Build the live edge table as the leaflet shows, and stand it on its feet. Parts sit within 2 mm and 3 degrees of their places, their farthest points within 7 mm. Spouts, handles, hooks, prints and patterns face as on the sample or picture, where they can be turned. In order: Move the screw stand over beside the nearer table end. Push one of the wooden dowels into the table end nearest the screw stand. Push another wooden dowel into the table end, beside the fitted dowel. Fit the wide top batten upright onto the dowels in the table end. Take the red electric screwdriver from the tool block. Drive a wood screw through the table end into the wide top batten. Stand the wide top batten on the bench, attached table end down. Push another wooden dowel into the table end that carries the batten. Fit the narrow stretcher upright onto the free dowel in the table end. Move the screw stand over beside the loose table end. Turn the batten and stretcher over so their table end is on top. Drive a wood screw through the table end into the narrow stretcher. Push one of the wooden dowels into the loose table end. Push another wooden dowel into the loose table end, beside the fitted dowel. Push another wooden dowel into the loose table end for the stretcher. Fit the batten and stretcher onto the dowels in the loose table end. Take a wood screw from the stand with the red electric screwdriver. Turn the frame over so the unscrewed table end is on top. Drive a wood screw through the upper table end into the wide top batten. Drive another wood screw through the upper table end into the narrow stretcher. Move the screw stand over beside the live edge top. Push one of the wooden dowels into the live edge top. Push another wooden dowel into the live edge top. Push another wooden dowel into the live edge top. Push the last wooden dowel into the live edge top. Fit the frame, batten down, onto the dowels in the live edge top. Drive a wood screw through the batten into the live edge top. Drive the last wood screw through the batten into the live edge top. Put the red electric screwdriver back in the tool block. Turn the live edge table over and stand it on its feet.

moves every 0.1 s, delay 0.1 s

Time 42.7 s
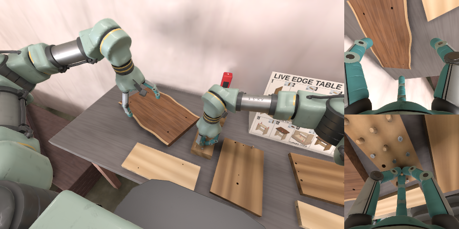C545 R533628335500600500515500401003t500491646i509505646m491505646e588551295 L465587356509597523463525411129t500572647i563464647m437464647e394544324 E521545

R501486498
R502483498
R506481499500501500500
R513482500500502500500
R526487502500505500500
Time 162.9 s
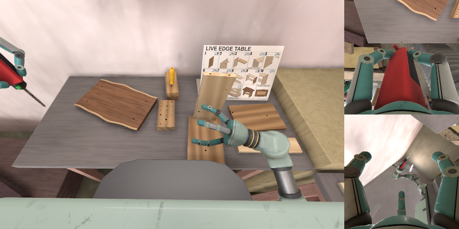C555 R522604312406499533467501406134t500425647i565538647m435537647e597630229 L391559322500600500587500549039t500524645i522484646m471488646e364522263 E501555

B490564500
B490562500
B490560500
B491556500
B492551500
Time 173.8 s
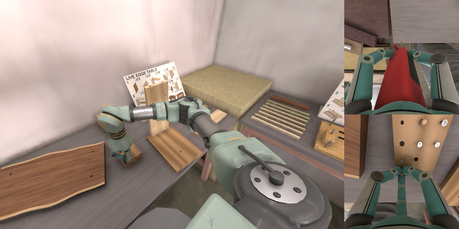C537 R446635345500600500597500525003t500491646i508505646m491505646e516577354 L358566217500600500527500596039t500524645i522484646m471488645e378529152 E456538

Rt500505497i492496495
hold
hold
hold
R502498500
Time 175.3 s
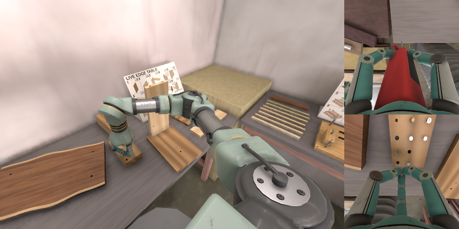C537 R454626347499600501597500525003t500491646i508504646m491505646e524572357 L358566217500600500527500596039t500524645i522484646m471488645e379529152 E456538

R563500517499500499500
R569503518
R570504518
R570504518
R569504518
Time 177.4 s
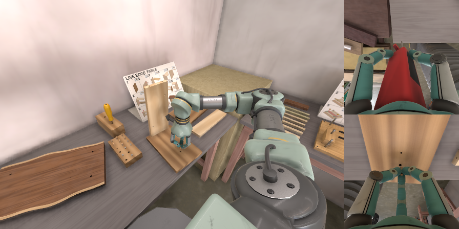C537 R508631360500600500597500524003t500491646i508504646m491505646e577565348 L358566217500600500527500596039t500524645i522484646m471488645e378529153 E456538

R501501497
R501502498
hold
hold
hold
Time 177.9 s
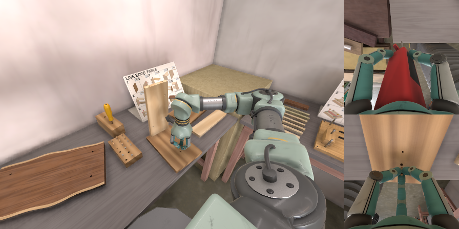C537 R508632360500600500597500524003t500491646i508504646m491505646e577566348 L358566217500600500527500596039t500524645i522484646m471488645e378529153 E456538

R501501500
R501503500
R500506500
R500508499
R500508499
R501507500
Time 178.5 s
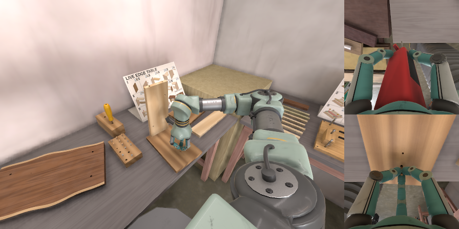C537 R508636360500600500597500524003t500491646i508504646m491505646e577567348 L358566217500600500527500596039t500524645i522484646m471488645e378529153 E456538

R501505500
hold
R501501499
hold
hold
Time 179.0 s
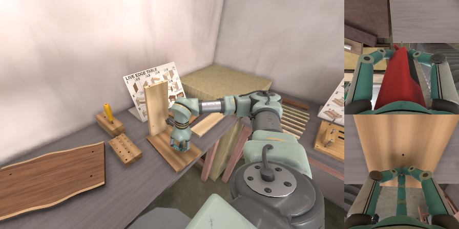C537 R508637360500600500597500524004t500491646i509504646m490505646e576567348 L358566217500600500527500596039t500524645i522484646m471488645e378529153 E456538

hold
R501500500t500503499i497498499m504497498
Rt500499500i499500500m501500500
Rt500498500i501501500m499501500
Rt500497500i502501500m498501500
Rt500497500i503502500m498502500
hold
R501498499
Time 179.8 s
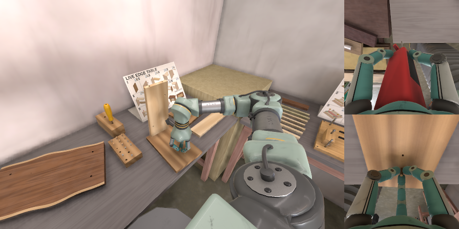C537 R508637360500600500597500524011t500487646i512506646m488507647e576567348 L358566217500600500527500596039t500524645i522484646m471488645e378529153 E456538

Rt500499500i501501500m499500500
R501495499t500499500i501501500
R501491499
R501486499500500501500t500499500
R501484499
R501486500
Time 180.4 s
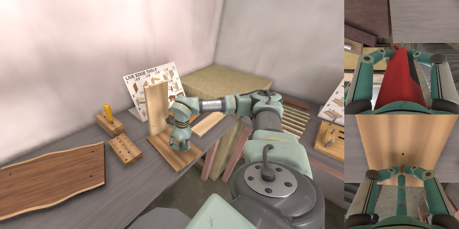C537 R508634360500600500597500524013t500486646i512507646m487507647e577566347 L358566217500600500527500596039t500524645i522484646m471488645e378529153 E456538

hold
hold
hold
Rt500503500i497498500m504498500
Rt500504500i496498500
R501500499501500500500i496498500m505497500
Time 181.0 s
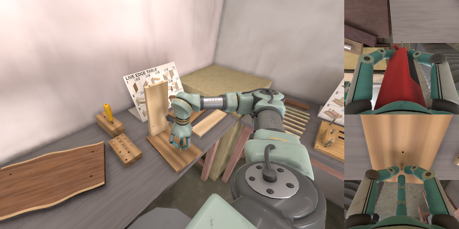C537 R508632360500600500597501524009t500488646i511506647m489506647e577565348 L358566217500600500527500596039t500524645i522484646m471488645e378529153 E456538

Rt500504501i496497500m505497500
R501502499t500504501i496497500m505497500
R501504499t500504500i496497500m505497500
R501506499t500502499i498499499m502499499
R501508499t500505497i494497496m507496496
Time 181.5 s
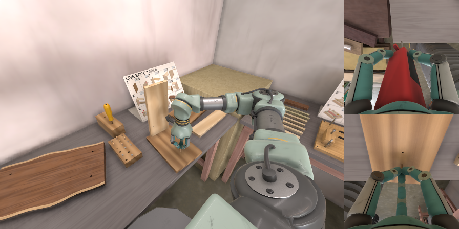C537 R508633360500600500597500524000t500491647i507504648m494504648e577566348 L358566217500600500527500596039t500524645i522484646m471488645e378529153 E456538

R501509499i494497497
R501510499t500505498i494497497
R501511500t500506497i492496496m508495495
R500513500t500505498
R500514500i492497496m508495496
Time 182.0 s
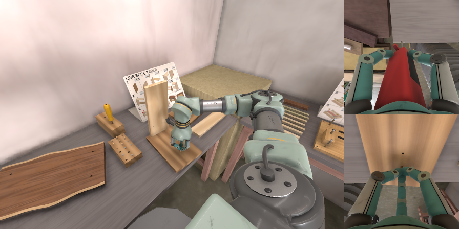C537 R508636360499600501597500524000t500494646i506502646m495503646e577567348 L358566217500600500527500596039t500524645i522484646m471488645e378529153 E456538

R500515500
hold
hold
hold
R501503500t500503499i494497498m506496498
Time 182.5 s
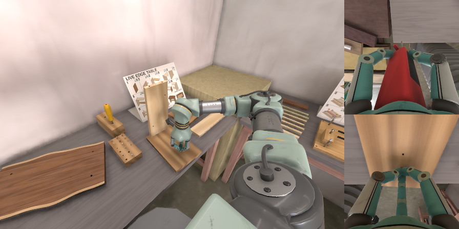C537 R508637361499600501597500524000t500495645i506503646m495504646e576568349 L357566217500600500527500596039t500524645i522484646m471488645e377529154 E456538

R502495501500500500500t500501499i498499499m502499499
R505490508499503499500t500499500i501500500m499500500
R509487516498507499500t500498499i502501499m498501499
R517487527497513498500t500492500i507504500m492504500 Lt499468480i460523469m544524467
R523489537496518498500t500483500i514509500m485508500
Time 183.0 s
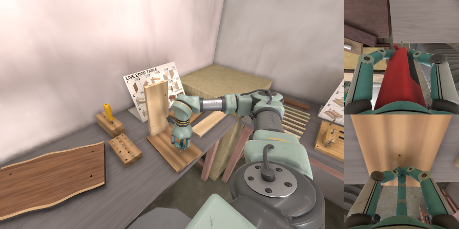C538 R510634363501600499598499519001t500492646i508504646m493505646e578566347 L358566217500600500527500596039t500524645i522484646m471488645e378529152 E456538

R531493548496523497500t500476501i520512500m479512500
R535496555496526497500t500473500i524514500m476514500
R540499556497528498500t500473500i525515500m475514500
R543499555499528499500t500473500i525515500m475514500
R547499551501527499500t500473500i525515500m475514500
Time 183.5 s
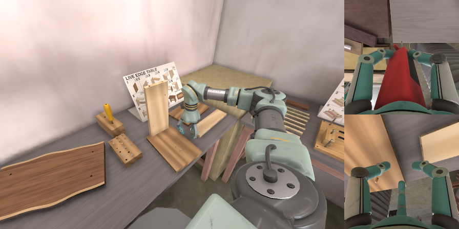C537 R527632389502600491597496476078t500452647i540523647m460523647e578565347 L358566217500600500527500596039t500525645i522484646m471488645e378529152 E456538

R550498548503526499500t500477500i523513500m477513500
R552499545504525499500t500484500
R553499542505525499500
R549499536506522499500
R543499530506519499500t500499500
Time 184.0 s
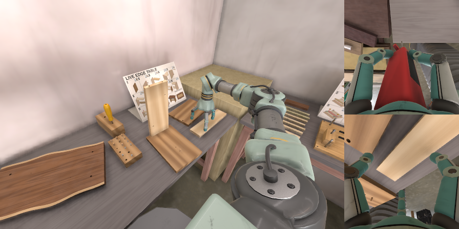C537 R548632409500600495581497442128t500428647i563536647m438536647e577565348 L358566217500600500527500596039t500525645i522484646m471488645e378529152 E456538

R533499521505514500500
R523499514503509500500
R512499506502505500500
hold
hold
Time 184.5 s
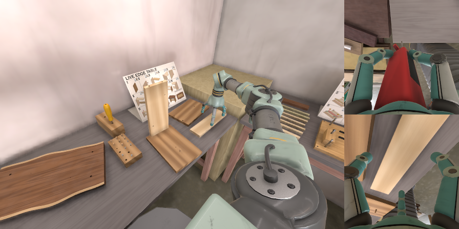C537 R560632417500600500570500428129t500427647i563536647m437536647e575565348 L358566217500600500527500596039t500525645i522484646m471488645e378529152 E456538

hold
L501498499
hold
hold
R499498498
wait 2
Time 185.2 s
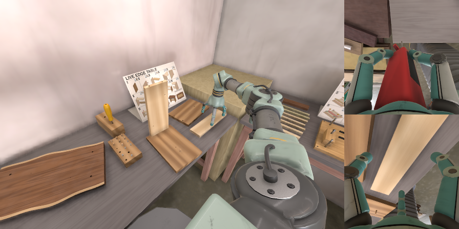C537 R559632417500600500570500428129t500427647i563536647m437536647e576565348 L358566217500600500527500596039t500525645i522484646m471488645e378529152 E456538

hold
R501502499
R501507499
R501513498
R501516498
R502516498
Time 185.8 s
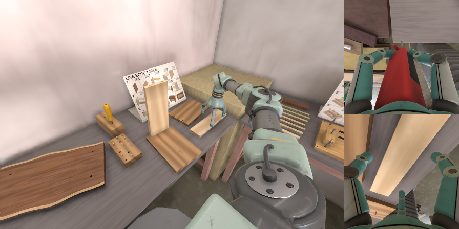C537 R560636417500600500570500428129t500427647i563536647m437536647e575567348 L358566217500600500527500596039t500525645i522484646m471488645e378529152 E456538

R501515499
R501514499
R500513499500499500500
R500510498
R500506499
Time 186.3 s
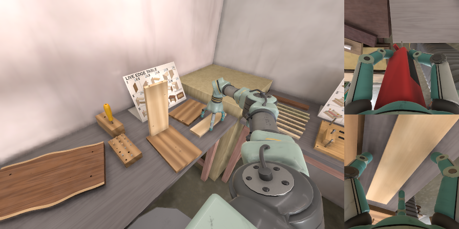C537 R560643417500600500570500429129t500427647i563536647m437536647e573570349 L358566217500600500527500596039t500525645i522484646m471488645e378529152 E456538

hold
R500500498
hold
hold
hold
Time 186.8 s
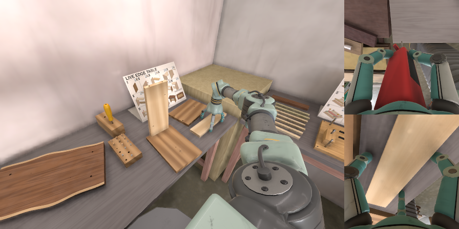C537 R560644417500600500570500429129t500427647i563536647m437536647e573570349 L358566217500600500527500596039t500525645i522484646m471488645e378529152 E456538

Rt500505500i497499500m503498500
Rt500506500i496498500
Rm503498500
Ri496498500m503498500
Rt500501500i496498500m503498500
Rt500501500m504498500
Rt500502500i496498500m504498500
Rt500503500i496498500m504498500
Rt500503500i496498500m504498500
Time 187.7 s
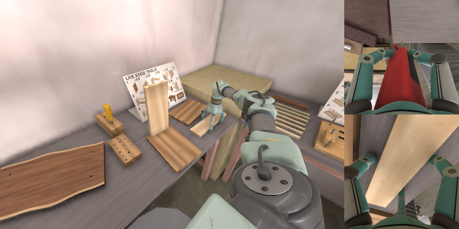C537 R560644417500600500570500429112t500435647i555532647m445532647e573570349 L358566217500600500527500596039t500525645i522484646m471488645e378529152 E456538

Rt500503500i496498500m504498500
Rt500503500i496497500m504498500
Rt500503500i496497500m504498500
Rt500504500i496497500m504497500
Rt500504500i496497500m504497500
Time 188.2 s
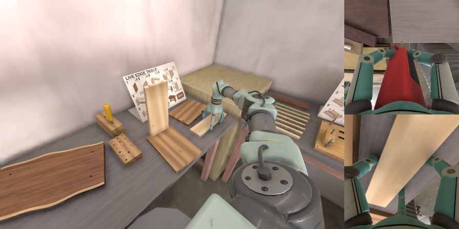C537 R560644417500600500570500429102t500439647i550530647m450529647e573570349 L358566217500600500527500596039t500525645i522484646m471488645e378529152 E456538

Rt500501500i496497500m504497500
Rt500499500i496497500m499500500
Ri496497500
Ri496497500
Ri496497500
Rt500507500i495497500m505497500
Rt500517500i485490499m517490499
Rt500526498i475484495m528484496
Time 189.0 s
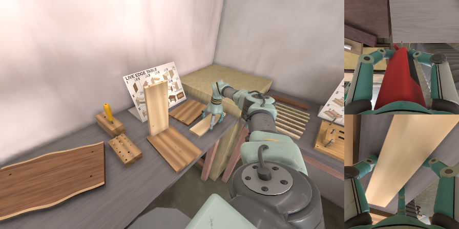C537 R560644417500600500570500429093t500440647i543527647m454527647e573570349 L358566217500600500527500596039t500525645i522484646m471488645e378529152 E456538

Rt500528497i473482493m527483494
R501499499t500534495i477479492m522481493
Rt500533495i486478493m511481495
Rt500532495i490477494m507479496
Ri492476494m506478496
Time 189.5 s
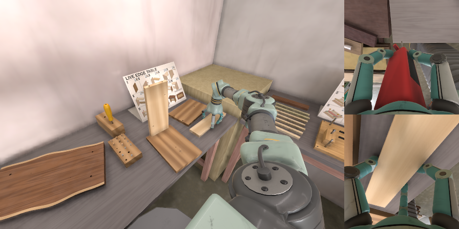C537 R560644417500600500570500429075t500441646i528525645m470525645e573570349 L358566217500600500527500596039t500525645i522484646m471488645e378529152 E456538

Ri493475494m505478496
hold
R500496499i494475495m504479497
R500494499t500533496i495475495m503479497
R501491499
R501488498i497475495m502479496
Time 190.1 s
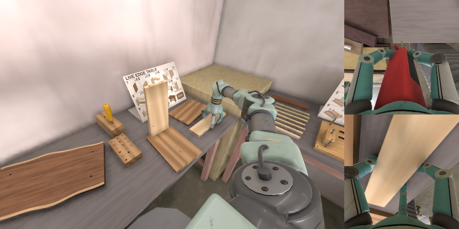C538 R560643417500600500570500429076t500439646i529524645m469524646e573570349 L358566217500600500527500596039t500525645i522484646m471488645e378529152 E456538

R501484498m501478496
R500480498
R500477498
R500475498500501500500
R499473498499502501500
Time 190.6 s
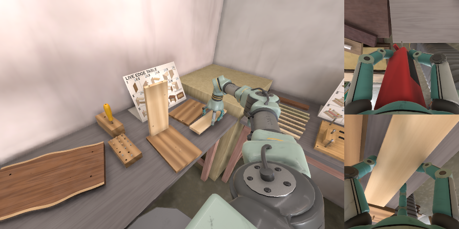C537 R560636417500600500570500429076t500439646i530523645m468523646e575566348 L358566217500600500527500596039t500525645i522484646m471488645e378529152 E456538

R498472497498504501500
R495474495497508502500
R493477492495512502500
R490481489492517503500
R488484488489520502500
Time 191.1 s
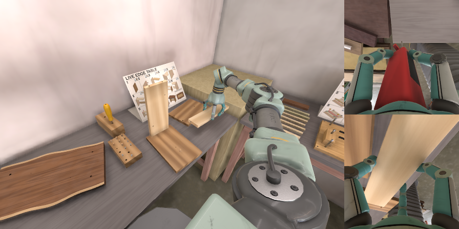C537 R557625414497600494559496419076t500439646i530523645m468523646e574563349 L358566217500600500527500596039t500525645i522484646m471488645e378529152 E456538

R486486487487522502500
R485487487486523501500
R485487486486523501500
R486487486486523501500
R486487486487523501500
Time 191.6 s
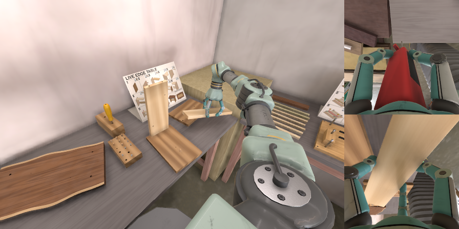C538 R551620409490597476530480407076t500439646i530523645m468523646e565561353 L358566217500600500527500596039t500525645i522484646m471488645e378529152 E456538

R487487486487523501500
R487487486486523501500
R486487486486523501500
R485487485486522501500
R486487485486522501500
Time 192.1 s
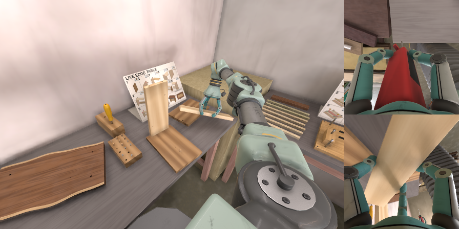C538 R544615402475588460492457410076t500438646i530523645m468523646e559560355 L358566217500600500527500596039t500525645i522484646m471488645e378529152 E456538

R487488485486523502500
R487488485487523501500
R487488484487523501500
R488488485487521501500m500479496
R492491489491515501500
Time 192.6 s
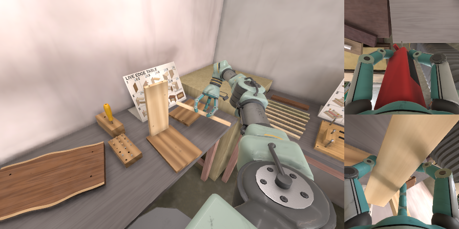C538 R537610397460579454465441427076t500438646i530523645m468522646e566562353 L358566217500600500527500596039t500525645i522484646m471488645e378529152 E456538

hold
hold
hold
hold
hold
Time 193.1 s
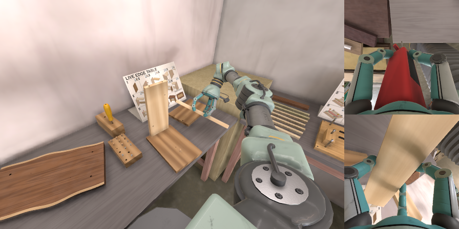C538 R536609395455576454459436434076t500438646i530523645m468522645e568562352 L358566217500600500527500596039t500525645i522484646m471488645e378529152 E456538

hold
R501498497
hold
hold
hold
R495494493495508500500
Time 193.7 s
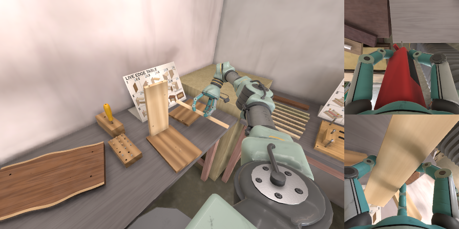C538 R536609395455576454459436434076t500438646i530523645m468522645e568563352 L358566217500600500527500596039t500525645i522484646m471488645e378529152 E456538

R490490488489515499500
R487488485484518498500
R487487485482517497500
R486488485479515496500
R485488485478513494500
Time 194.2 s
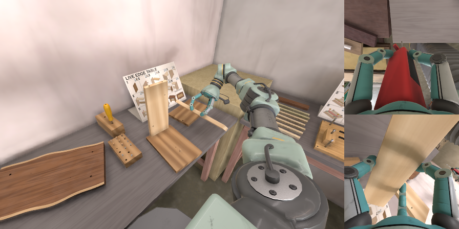C537 R530604390446567449444426463076t500438646i529522645m468522645e572565350 L358566217500600500527500596039t500525645i522484646m471488645e378529152 E456538

R485488486477511493500
R485488486476510493500
R486488486476510493500
R486488485476510493500e491498505
R486488485477510493500e496499502
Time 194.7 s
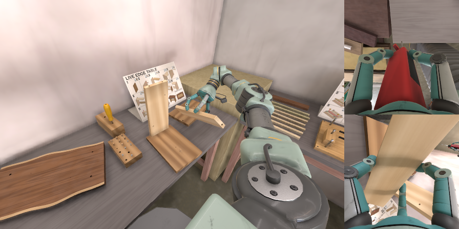C538 R524600384443553437433426499076t500438646i529522645m468522645e568565352 L358566217500600500527500596039t500525645i522484646m471488645e378529152 E456538

R486488485477510494500e499500501
R486488485476510494500
R486488485476510493500
R486489484476510493500
R486489484476510493500
